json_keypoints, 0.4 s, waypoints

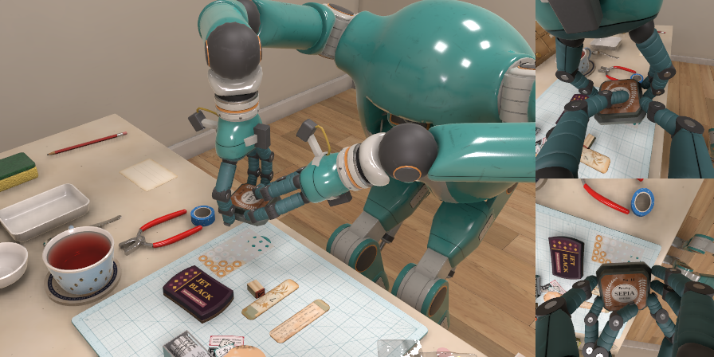R 599 29 108, -4 0 -100, -94 -35 3, 74, tips 0 -47 146, 12 44 147, -12 44 147. L 581 56 119, 32 -79 -53, -95 -30 -12, 35, tips 0 29 144, 12 -3 139, -12 -44 147. Camera 1029 552 590, -56 -62 -55, -74 68 -1
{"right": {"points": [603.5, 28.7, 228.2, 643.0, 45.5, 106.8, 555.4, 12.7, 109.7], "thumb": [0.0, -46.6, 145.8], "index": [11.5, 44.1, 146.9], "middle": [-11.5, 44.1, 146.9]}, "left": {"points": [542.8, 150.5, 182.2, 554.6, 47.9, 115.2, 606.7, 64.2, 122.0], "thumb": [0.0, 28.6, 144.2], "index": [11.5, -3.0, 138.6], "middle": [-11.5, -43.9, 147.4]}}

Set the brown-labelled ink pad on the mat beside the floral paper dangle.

{"right": {"points": [603.2, 28.8, 228.2, 633.4, 42.1, 107.1, 564.5, 16.3, 109.4], "thumb": [0.0, -15.5, 139.8], "index": [11.5, 18.9, 142.9], "middle": [-11.5, 18.9, 142.9]}, "left": {"points": [542.9, 150.6, 182.3, 561.9, 50.2, 116.2, 599.8, 62.2, 121.1], "thumb": [0.0, -2.5, 131.2], "index": [11.5, -2.9, 138.6], "middle": [-11.5, 4.8, 131.8]}}
